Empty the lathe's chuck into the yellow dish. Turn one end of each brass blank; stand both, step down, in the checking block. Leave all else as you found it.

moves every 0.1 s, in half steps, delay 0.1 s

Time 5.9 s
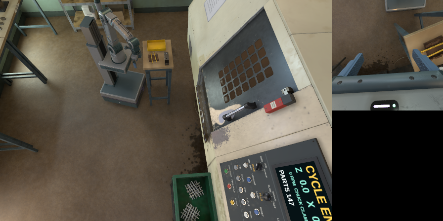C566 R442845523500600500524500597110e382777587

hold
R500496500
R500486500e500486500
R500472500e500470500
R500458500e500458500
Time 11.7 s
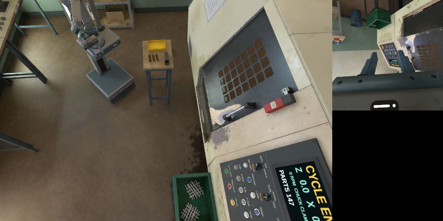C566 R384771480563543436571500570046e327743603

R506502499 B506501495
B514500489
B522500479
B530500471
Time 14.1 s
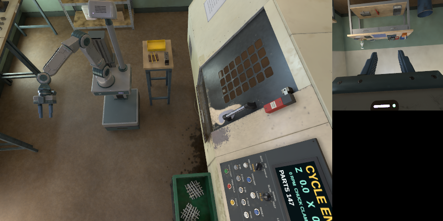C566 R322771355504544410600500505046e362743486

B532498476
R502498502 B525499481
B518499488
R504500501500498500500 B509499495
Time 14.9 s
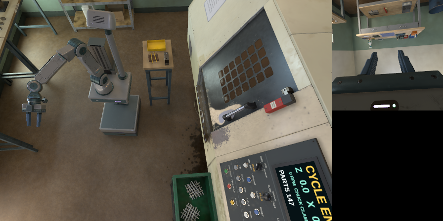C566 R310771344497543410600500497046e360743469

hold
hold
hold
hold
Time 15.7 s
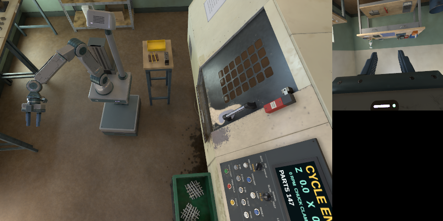C566 R309771344497544410600500496046e360743469

B506500513
B509500521
R502500498 B512500529
B515501536
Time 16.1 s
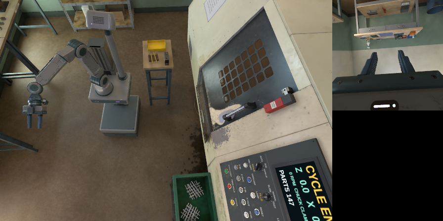C566 R315771338501543410600500501046e361743466

B519501542
B522501548
B525501554
R502500498 B527502562
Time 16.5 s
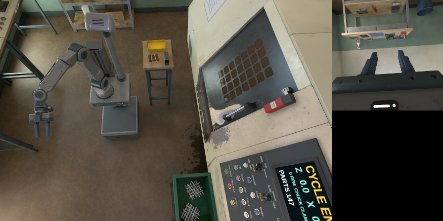C566 R333771325511544411599500512046e364743457

B530503569
B532503573
B534503575
B536504578
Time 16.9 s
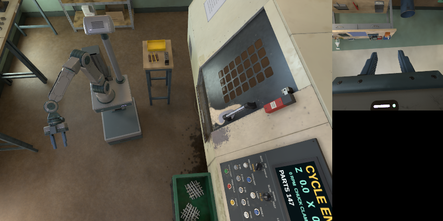C566 R366771308527544414595500530046e371743444

B538504582
B540504584
R502500500 B541505584
B542505587
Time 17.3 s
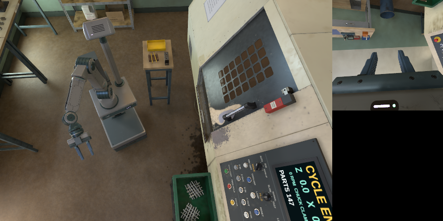C566 R410771297547544423585500552046e382743430

B543505587
B544505586
B544505587
B544505587
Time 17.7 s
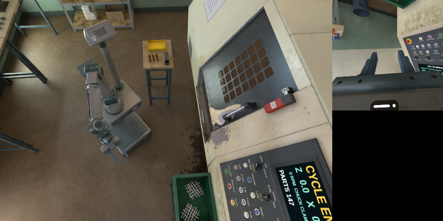C566 R460771297565544438569500572046e399743419

B544505586
B544505586
B543505584
B542505582
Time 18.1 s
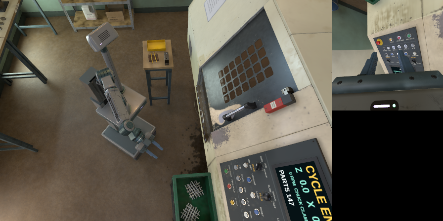C566 R508771310579544457548500588046e418743411

B541505580
B540505578
R500500500 B538504574
B536504569
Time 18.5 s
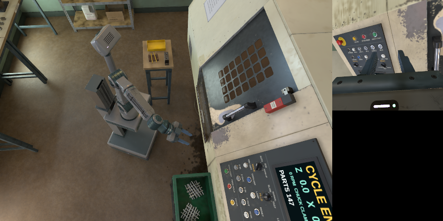C566 R544771329586544475528500596046e432743410

B534504565
B533503561
B531503555
R498500500 B528503549
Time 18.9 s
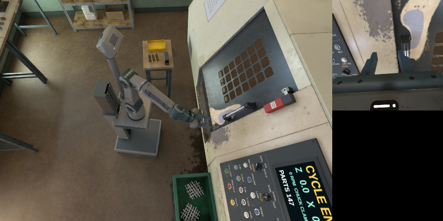C566 R577771358590544495506500600046e452743411

B525502545
B522502537
R498500498 B519502532
B517502529
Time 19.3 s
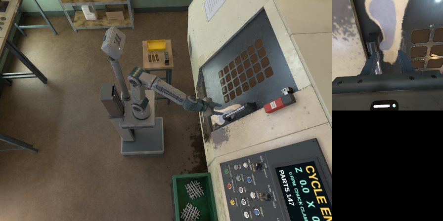C566 R594771379590544507492500600046e463743414

B514501524
B511501519
R499498496 B507501513
B504501509
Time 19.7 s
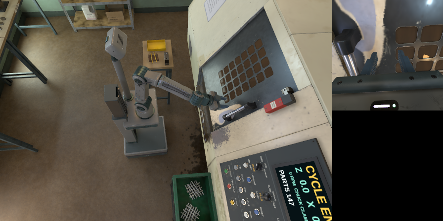C566 R601771388589544513486500599046e468743416

hold
R500500500
hold
hold
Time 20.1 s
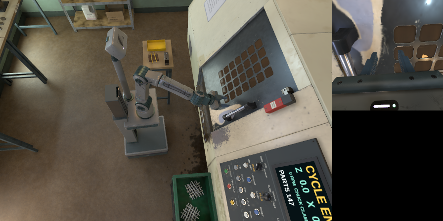C566 R601771388589544513486500599046e468743416

R486486485499502506500 B500500500
R471472469498502512500
R450454451499504518500
R439444439498506522500
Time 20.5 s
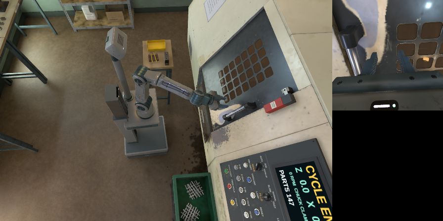C566 R597767385587548512487500599046e468743416

R434438432498506524500
R436442434498506524500
R450456449499504520500
R465468466500504514500
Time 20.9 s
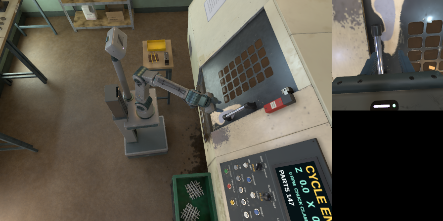C566 R584755371578562507491500600046e468743415

R483484483499502508500
hold
R500500500
hold
hold
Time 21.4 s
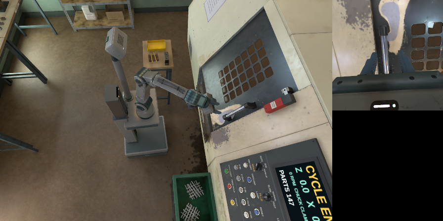C566 R581752367575566505493500600046e470743413

hold
R517510495
R534520490
R551528488
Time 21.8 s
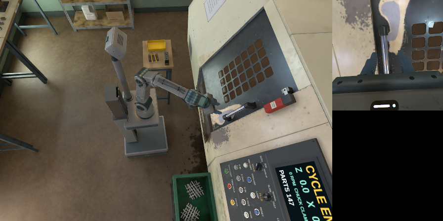C566 R584754367575566506492500600046e473744412

R556530491500498500500
R557530498
R559530502
R558528504
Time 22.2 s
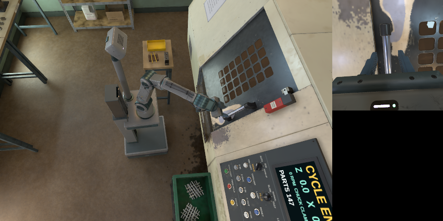C566 R596760366575566506492500600046e482745409

R556528505
R550524504
R538520502
R520510501
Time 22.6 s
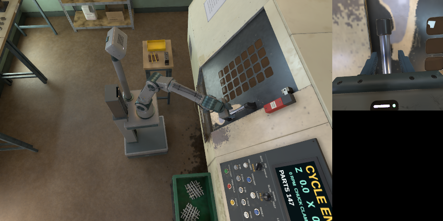C566 R606765366575566506492500600046e489748407

R506504501
hold
R500500500500500500460
R500500500500500500460
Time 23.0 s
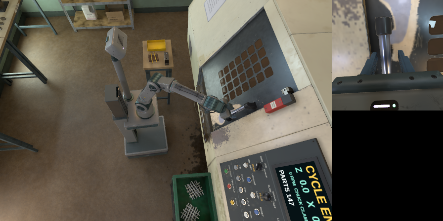C566 R607766367575566506492500600041e490748407

R500500502500500500473
hold
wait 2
R497498530
R496498560
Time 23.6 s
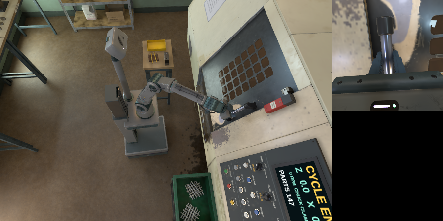C566 R607766366575566505493500600022e490748407

R492498608
R488498652
R487498682
R486498692502492500500
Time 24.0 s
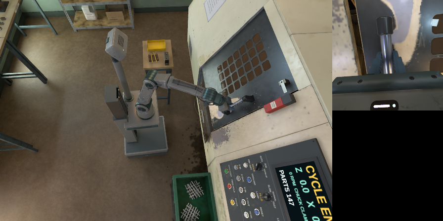C566 R606766385575566503496501600022e480745415

R486498690
R488498677
R490498667
R490498667
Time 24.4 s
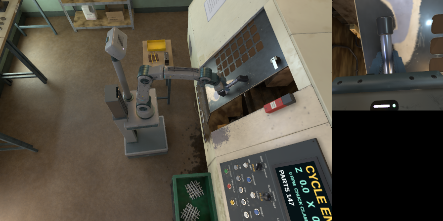C566 R603766414575566504495500600022e473743419

R489498671
R489498675
R490498679
R490498679
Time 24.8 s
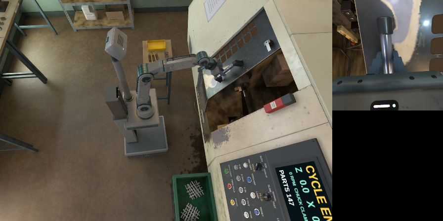C566 R600766447575566503495501600022e473743423

R489498671
R490498655
R493498623
R495498586
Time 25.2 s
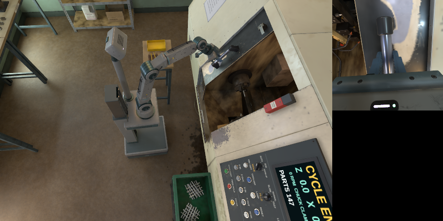C566 R598766474575566504494500600022e480745429

R498498548
hold
R501498508
hold
R501498506500496500524
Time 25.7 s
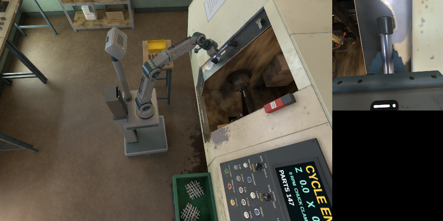C566 R598766479575566505494500600022e481745430

R501498504
R498500498
hold
R494498497
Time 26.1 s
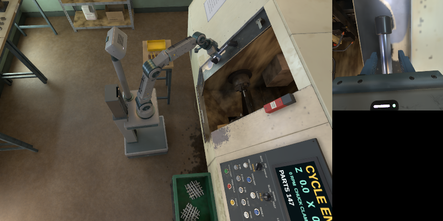C566 R598766480575566506492500600046e481745430

R480490497
R459480493
R434464485
R424458471504498503500
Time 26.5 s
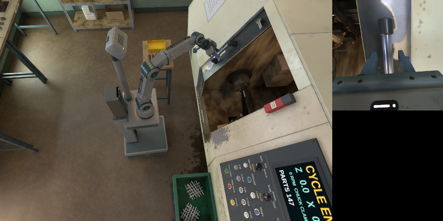C566 R592763478575566506492500600046e474744427

R439462441507494505500
R462472410509492508460
R486480390511492508460
R500484382513490508471
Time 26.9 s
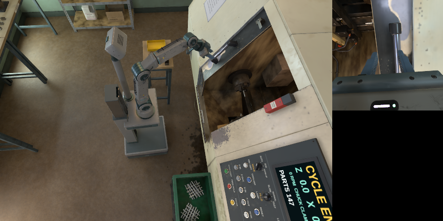C566 R581756465572568513488495599014e462742421

R506488379512490510500
R508490380510490510500
R506492379511492508500
R502492379509492506500
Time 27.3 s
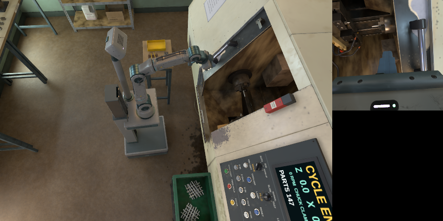C566 R582753440566571523481485597000e462742418

R500494378510494504500
R500498380508494503500
R498502380506496503500
R494504377504496501500
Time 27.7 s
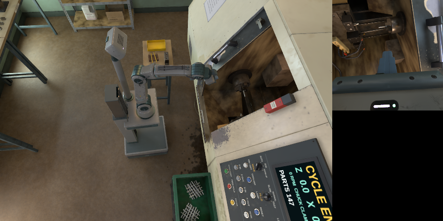C566 R583752415563571531477478595000e468743417

R492506377504498499500
R490508377503500496500
R488512378501502496500
R486514378499504494500
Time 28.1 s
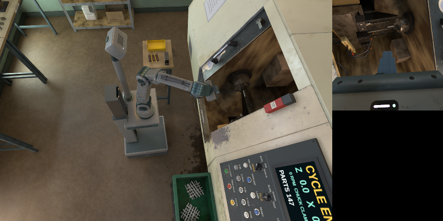C566 R582753392563570534476476594000e474744414

R482518379497506491500
R480522379496506489500
R476524380494508487500
R476528380492510486500
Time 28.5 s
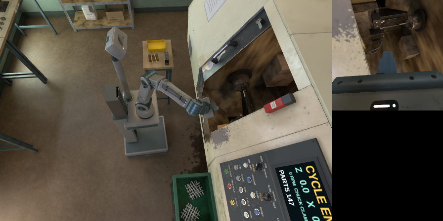C566 R578758364569566531478479595000e482746408

R471532382491512484500
R467536383489514480500
R465538384488518478500
R462540388486520477500
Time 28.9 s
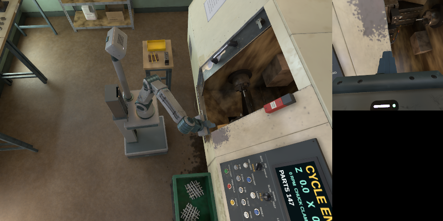C566 R572764339579557520484488598000e483747402

R458542389484520475500
R456544391482520475500
R457544395484520475500
R463540407486520477500
